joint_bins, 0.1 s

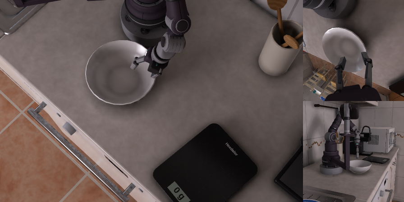R joints -26 27 -13 119 18 46 22, 201 -21 1019, -13 -36 -93, 32 87 -38, 46. Camera 666 5 1994, -36 -1 -93, 5 100 -3

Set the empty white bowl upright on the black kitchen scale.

121 129 132 125 130 130 129 126
